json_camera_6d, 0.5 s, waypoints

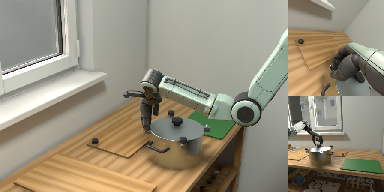R 10 114 1657, -2 93 37, 2 -37 93, 32, tips 19 30 149, 31 81 151, 8 82 150, -14 51 69. Base. Camera 1662, 2 -93 -37
{"arm": {"position": [0.010, 0.114, 1.657], "rotation": [-1.000, -0.024, 0.014, 0.022, -0.371, 0.928], "gripper": 0.032, "thumb": [0.019, 0.030, 0.149], "index": [0.031, 0.081, 0.151], "middle": [0.008, 0.082, 0.150], "ring": [-0.014, 0.051, 0.069]}, "base": [0.000, 0.000, 0.000]}

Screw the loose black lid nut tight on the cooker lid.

{"arm": {"position": [0.010, 0.114, 1.658], "rotation": [-0.775, 0.221, -0.593, -0.632, -0.298, 0.715], "gripper": 0.032, "thumb": [0.020, 0.030, 0.149], "index": [0.031, 0.082, 0.150], "middle": [0.008, 0.082, 0.150], "ring": [-0.013, 0.048, 0.079]}, "base": [0.000, 0.000, 0.000]}
